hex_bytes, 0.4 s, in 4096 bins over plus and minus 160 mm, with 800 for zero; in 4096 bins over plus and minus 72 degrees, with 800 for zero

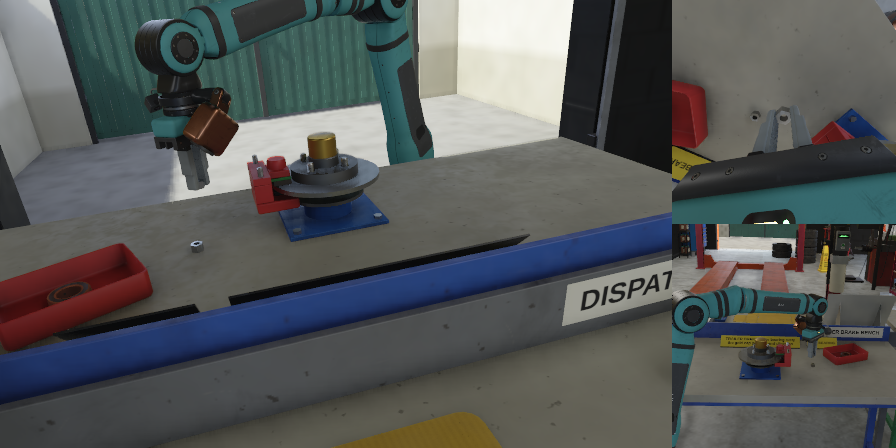R -269 272 818, 0 100 0, 41 0 91, 18. Camera 371, -3 42 91, 100 8 0

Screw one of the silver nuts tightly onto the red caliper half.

583A586078038095A9FFF
